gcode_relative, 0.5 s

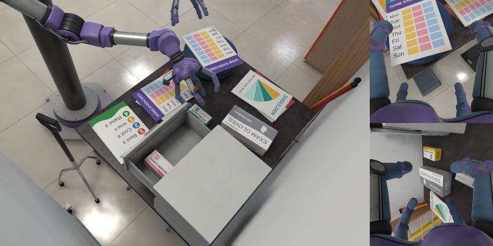R 899 -174 952, 74 -31 -59, -13 80 -59, 114, tips 0 -67 179, 66 0 179, 0 67 179, -67 0 179. L 672 325 897, 52 -53 -67, -36 -84 40, 195, tips 0 110 179, 110 0 179, 0 -110 179, -110 0 179. Camera 973 -899 1949, -9 50 -86, 94 33 10

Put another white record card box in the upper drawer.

T1 G91 G1 X16.6 Y14.4 Z-68.3 A-1.2 B-3.5 C2.5 S114.4
T2 G91 G1 X0.0 Y-0.1 Z0.0
